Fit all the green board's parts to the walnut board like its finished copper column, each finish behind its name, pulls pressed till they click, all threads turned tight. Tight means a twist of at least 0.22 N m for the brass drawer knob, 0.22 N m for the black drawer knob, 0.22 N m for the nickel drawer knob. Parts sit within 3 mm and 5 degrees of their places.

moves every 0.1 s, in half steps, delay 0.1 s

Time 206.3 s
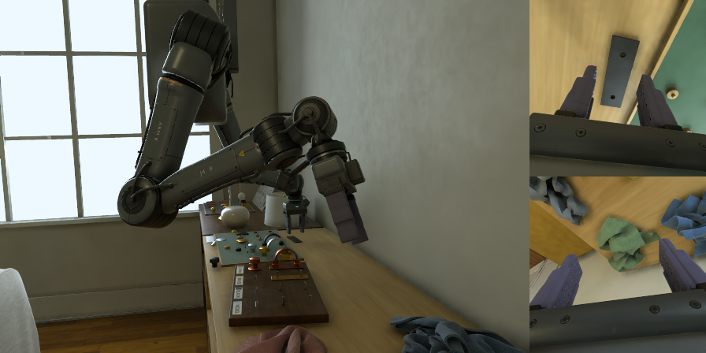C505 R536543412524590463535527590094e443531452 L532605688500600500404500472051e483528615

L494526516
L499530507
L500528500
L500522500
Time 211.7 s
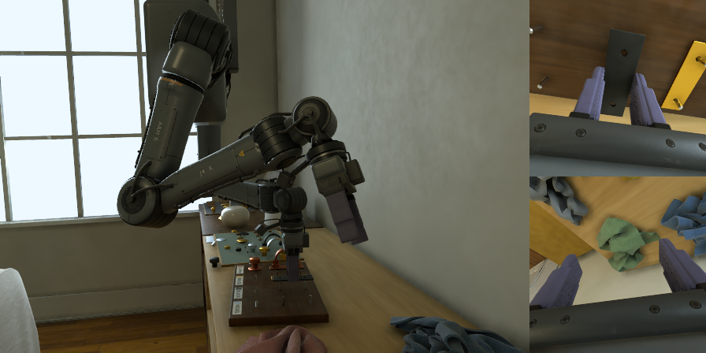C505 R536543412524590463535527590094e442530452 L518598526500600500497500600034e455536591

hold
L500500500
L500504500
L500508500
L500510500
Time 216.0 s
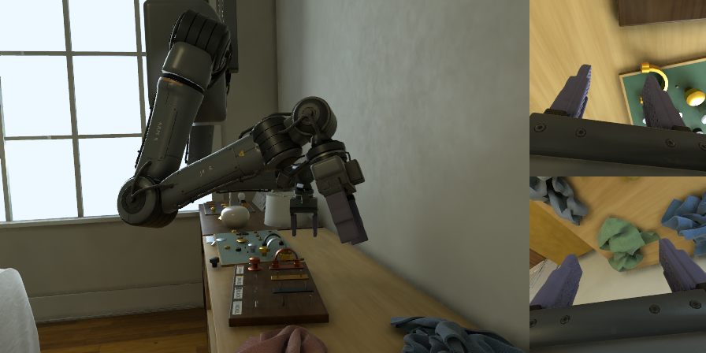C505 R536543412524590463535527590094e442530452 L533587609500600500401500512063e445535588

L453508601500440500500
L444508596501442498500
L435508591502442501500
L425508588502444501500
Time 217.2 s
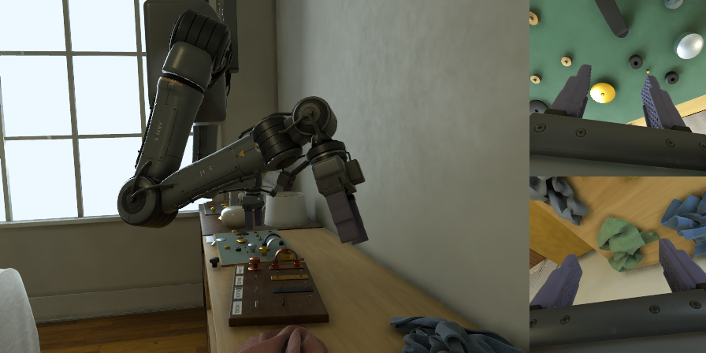C505 R536543412524590463535527590094e442530452 L484592666501600499460500408063e453536585

L455530538502470501500
L477534522
L492530509502496501500
L499518502
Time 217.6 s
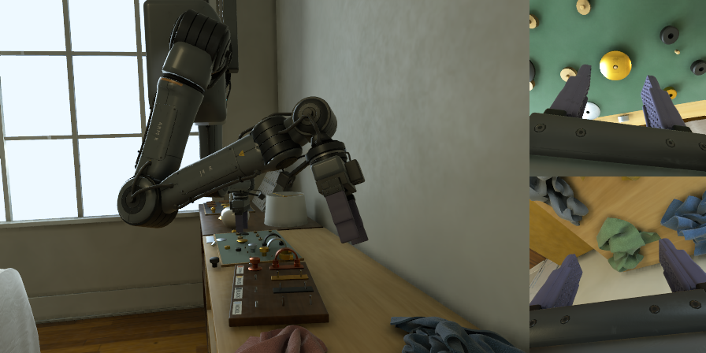C505 R536543412524590463535527590094e442530452 L475598674500600500478500403063e459536588

hold
hold
hold
L500512500
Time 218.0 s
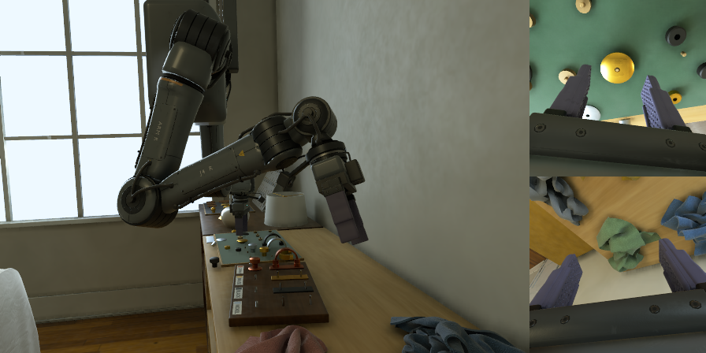C505 R536543412524590463535527590094e442530452 L475599674500600501478501402063e459536588

L502524501
L503528500
L502526501
L500524500499500502500
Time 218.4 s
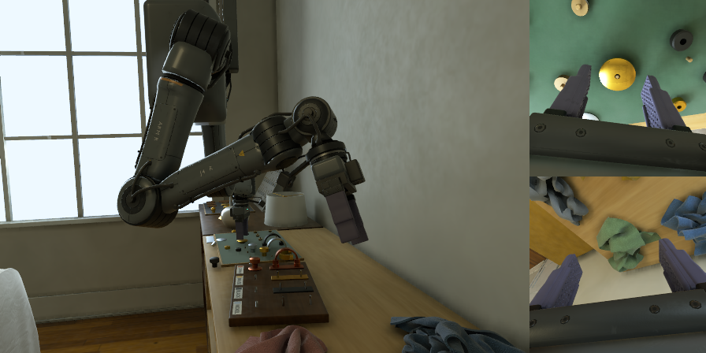C505 R536543412524590463535527590094e442530452 L475605674500600500478500403063e463536588

L500518500
L500510500
hold
hold
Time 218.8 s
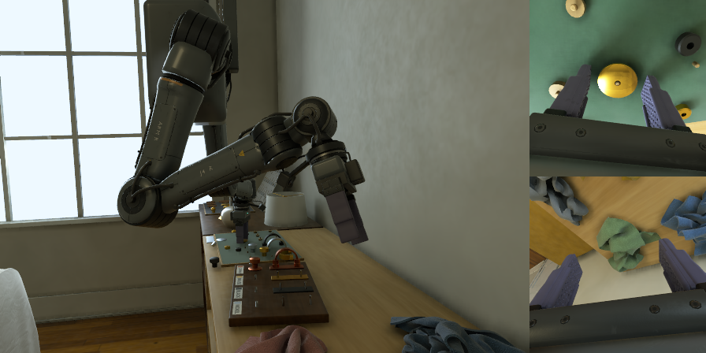C505 R536543412524590463535527590094e442530452 L475608674499600500478500403063e464536589

L500500500500500500460
L500500500500500500460
L500500500500500500460
hold
L500500500500500500460
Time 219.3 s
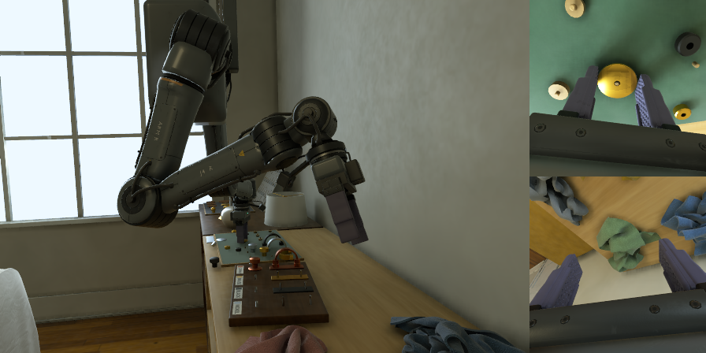C505 R536543412524590463535527590094e442530452 L475608674499600500478500403045e464536589

L500500500500500500490
L500500500500500500490
L500500500500500500490
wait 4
L500482500
L503462497500502500500
L516446484500510500500
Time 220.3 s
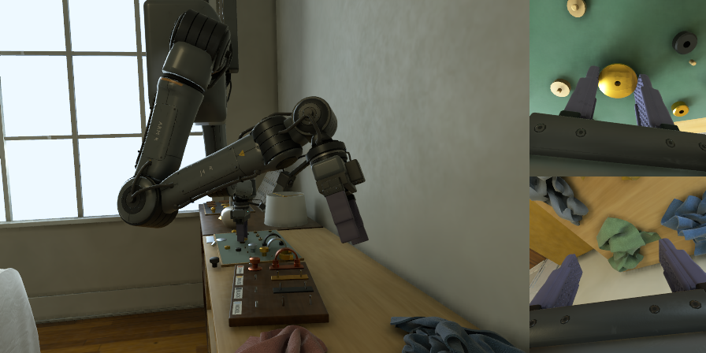C505 R536543412524590463535527590094e442530452 L476604674499600500477500403045e462536588

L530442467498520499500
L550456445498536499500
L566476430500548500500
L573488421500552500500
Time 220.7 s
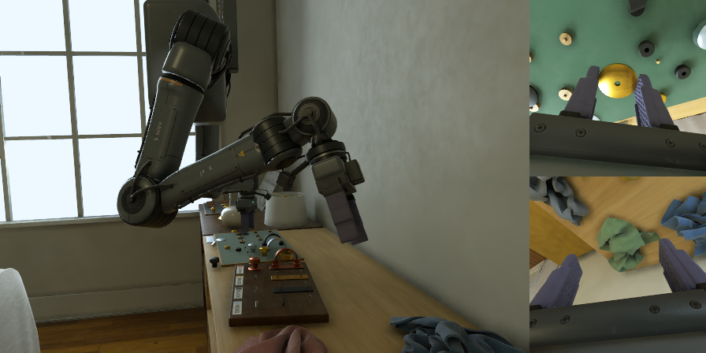C505 R536543412524590463535527590094e442530452 L486594663499600500453500412045e451535582

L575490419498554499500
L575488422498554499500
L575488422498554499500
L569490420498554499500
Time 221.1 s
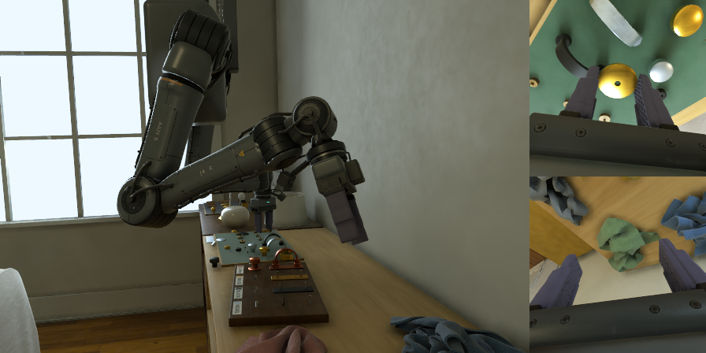C505 R536543412524590463535527590094e442530452 L502592645499600500421500438045e443534580

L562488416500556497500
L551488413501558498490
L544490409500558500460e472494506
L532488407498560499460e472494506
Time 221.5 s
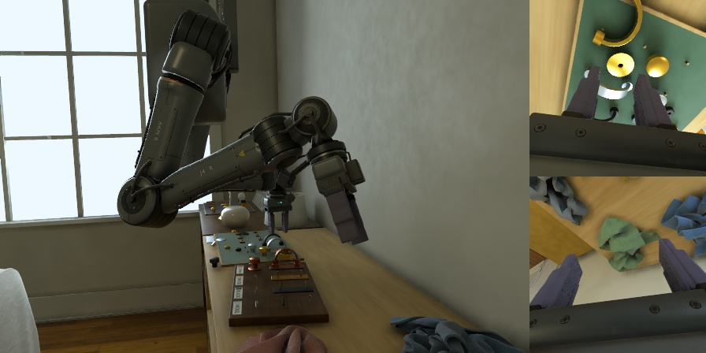C505 R536543412524590463535527590094e442530452 L514589625500600501403500478035e436533582

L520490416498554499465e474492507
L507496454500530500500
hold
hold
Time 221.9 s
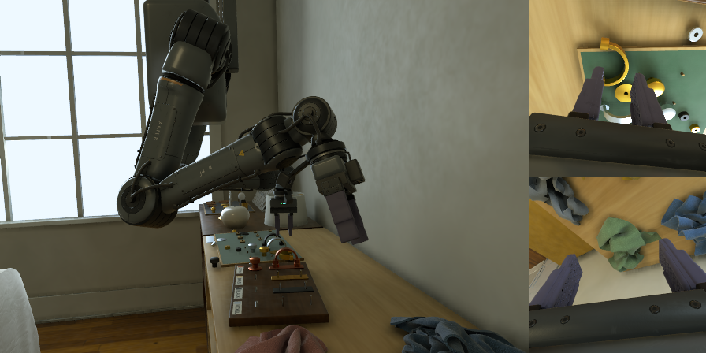C505 R536543412524590463535527590094e442530452 L516588613500600501400500503032e432531583

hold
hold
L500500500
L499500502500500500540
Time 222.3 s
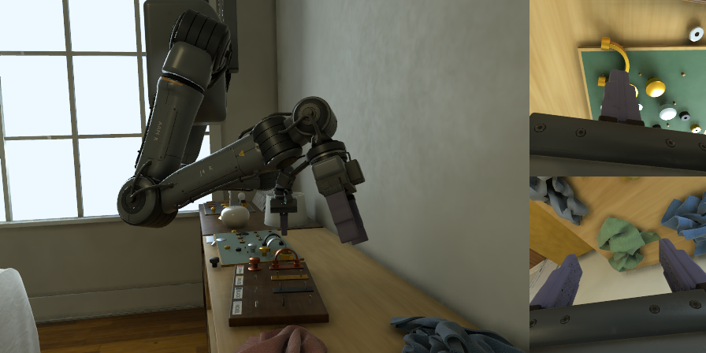C505 R536543412524590463535527590094e442530452 L517588614500600501400500502000e432531583

L494500513500500500540
L489500530500500500540
L482500550500500500540
L476500563500500500540
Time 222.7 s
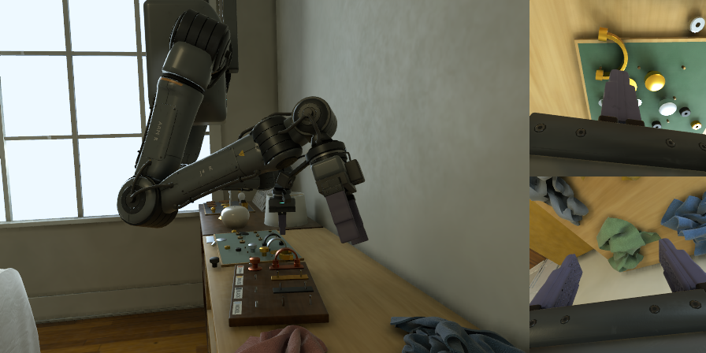C505 R536543412524590463535527590094e442530452 L514588620500600500400500502009e434532580

L475504562500500500540
L478508552500500500539
L486514533
L494518513
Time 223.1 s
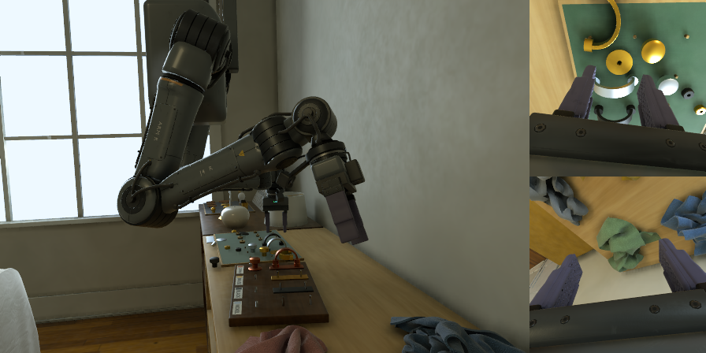C505 R536543412524590463535527590094e442530452 L510590631500600500400500502063e439532576

L497512503
L500504500
hold
hold
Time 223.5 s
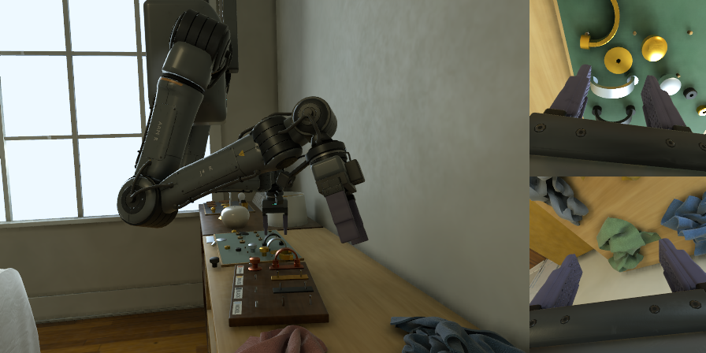C505 R536543412524590463535527590094e442530452 L510591632500600500400500502063e439533576

R500502500 L500502500
R500510500e500510500 L500510500e501510498
R500526500e500526500 L500526500e501526498
R500538500e500538500 L500538500e500538500
R500540500e500542500 L500540500e500542500
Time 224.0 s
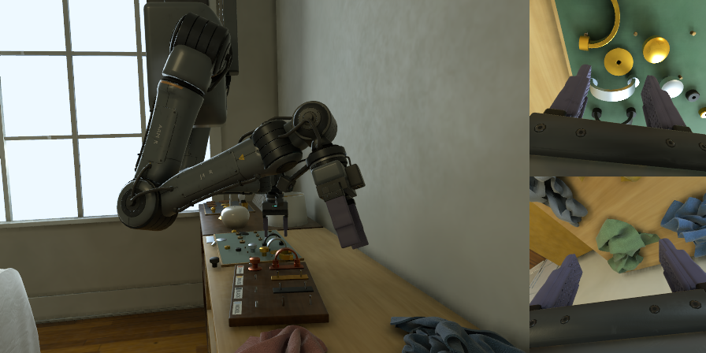C505 R536547412524590463535527590094e442535452 L510596632500600500400500502063e439537575

R500534500e503538500 L500532500e499538502
R500518500e502524501 L500518500e499522502
hold
hold
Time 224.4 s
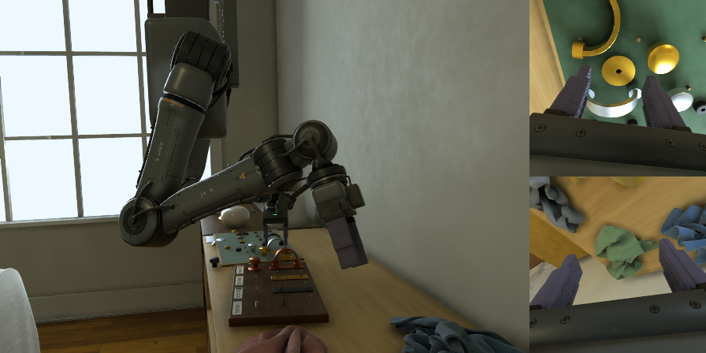C505 R536553412524590463535527590094e443541452 L510601632500600500400500502063e439543576

hold
hold
hold
L500504500
L499508502
